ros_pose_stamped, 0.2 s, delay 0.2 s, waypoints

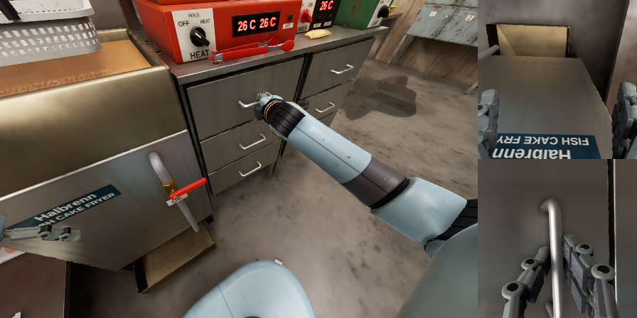R 533 -385 82, 87 -38 -31, -34 1 -94, 10. L 402 243 19, -1 1 -100, 0 100 1, 104. Camera 145 -43 368, 55 -36 -75, -55 -83 0
right_pose: {position: {x: 0.5327, y: -0.3850, z: 0.0824}, orientation: {x: -0.488, y: 0.647, z: -0.509, w: 0.290}}
right_gripper: {position: 0.0099}
left_pose: {position: {x: 0.4016, y: 0.2427, z: 0.0191}, orientation: {x: 0.000, y: -1.000, z: -0.003, w: 0.003}}
left_gripper: {position: 0.1040}

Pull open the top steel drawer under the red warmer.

right_pose: {position: {x: 0.4819, y: -0.3846, z: 0.0819}, orientation: {x: -0.492, y: 0.642, z: -0.512, w: 0.290}}
right_gripper: {position: 0.0000}
left_pose: {position: {x: 0.4012, y: 0.2429, z: 0.0188}, orientation: {x: 0.000, y: -1.000, z: 0.000, w: 0.000}}
